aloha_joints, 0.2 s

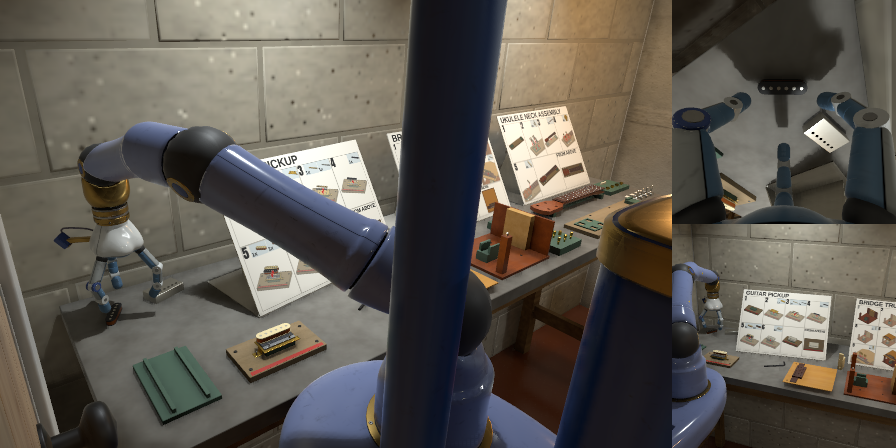R joints -40 61 -36 54 32 74 64, 618 256 50, -1 0 -100, 59 -81 0, 83, tips 0 -50 146, 43 25 147, -43 25 147. Torso joints 528. Base. Camera -266 368 529, 77 -52 -38, -55 -83 2
[-0.695, 1.066, -0.626, 0.940, 0.563, 1.292, 1.121, 0.59, 0.000, -0.050, 0.146, 0.043, 0.025, 0.147, -0.043, 0.025, 0.147, 0.528, 0.000, 0.000, 0.000]

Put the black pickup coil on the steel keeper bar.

[-0.696, 1.068, -0.620, 0.962, 0.571, 1.261, 1.118, 0.59, 0.000, -0.050, 0.146, 0.043, 0.025, 0.147, -0.043, 0.025, 0.147, 0.528, 0.000, 0.000, 0.000]
